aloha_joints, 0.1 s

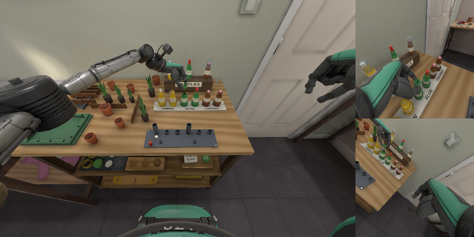R joints 146 102 -109 126 -90 84 -164, 392 -370 272, 0 0 -100, 98 18 0, 10, tips 15 29 125, 15 65 125, 6 43 74, -10 40 66, -21 39 59. L joints 88 20 -82 56 110 -49 2, 641 -29 134, -25 -46 -85, -84 54 -4, 7, tips 14 -31 124, 15 -64 125, 6 -44 67, -10 -41 59, -21 -41 54. Torso joints 253. Base. Head 0 42. Camera 133 0 463, 66 0 -75, 0 -100 0
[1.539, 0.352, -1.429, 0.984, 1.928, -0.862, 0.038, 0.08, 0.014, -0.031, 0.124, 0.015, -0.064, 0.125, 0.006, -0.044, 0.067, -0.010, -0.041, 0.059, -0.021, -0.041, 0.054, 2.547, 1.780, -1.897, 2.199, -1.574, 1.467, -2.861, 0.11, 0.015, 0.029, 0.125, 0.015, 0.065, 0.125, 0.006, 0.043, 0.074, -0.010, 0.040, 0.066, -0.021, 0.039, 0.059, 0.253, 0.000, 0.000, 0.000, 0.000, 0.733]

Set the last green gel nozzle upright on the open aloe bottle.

[1.457, 0.309, -1.345, 0.852, 2.034, -0.897, -0.037, 0.00, 0.014, -0.036, 0.123, 0.016, -0.059, 0.124, 0.006, -0.044, 0.067, -0.010, -0.041, 0.059, -0.021, -0.041, 0.055, 2.547, 1.780, -1.897, 2.199, -1.573, 1.467, -2.861, 0.11, 0.015, 0.029, 0.125, 0.015, 0.064, 0.125, 0.006, 0.044, 0.074, -0.010, 0.040, 0.066, -0.022, 0.040, 0.059, 0.253, 0.000, 0.000, 0.000, 0.000, 0.733]
